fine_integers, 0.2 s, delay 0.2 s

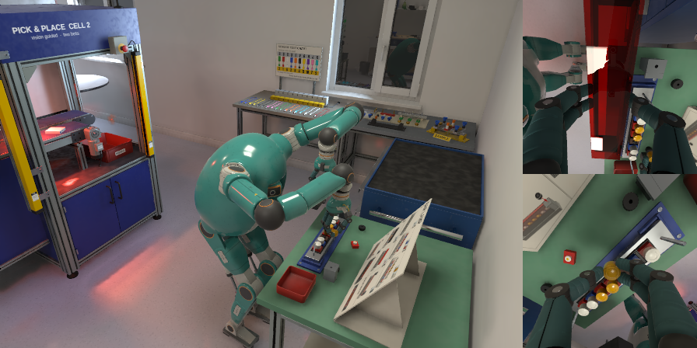R 479 -157 97, 1 1 -100, -67 -74 -1, 16, tips 0 -16 145, 12 16 146, -12 18 146. L 344 48 134, 1 0 -100, 100 1 1, 40, tips 0 29 145, 12 -29 147, -12 -29 146. Base. Camera 773 -1204 874, -45 77 -46, 86 51 1
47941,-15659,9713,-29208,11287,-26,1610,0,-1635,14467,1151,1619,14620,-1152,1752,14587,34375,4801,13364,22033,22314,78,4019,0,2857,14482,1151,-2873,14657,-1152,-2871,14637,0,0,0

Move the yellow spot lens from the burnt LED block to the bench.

51666,-15886,6424,-31297,1352,-128,118,0,-518,14065,1151,762,14360,-1152,801,14290,34359,4796,13442,22034,22312,73,2525,0,774,13790,1152,-1193,14237,-1152,-1194,14214,-8,21,-3
